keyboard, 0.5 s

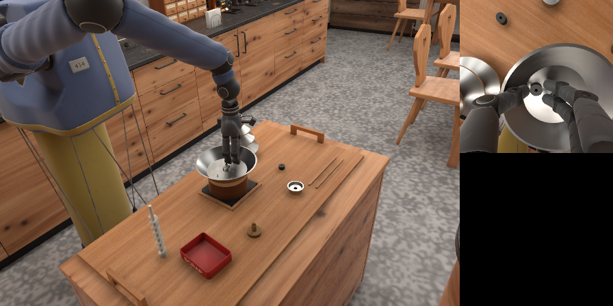R -40 724 1073, 1 100 0, -22 0 -97, 24, tips 0 -24 176, 15 22 178, -15 22 178. Base. Camera 863, -4 55 83, 100 8 0

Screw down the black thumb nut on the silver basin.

> f4 w1 q52 x9 thumb 0 4 -1 index 0 -5 0 middle 0 -6 0
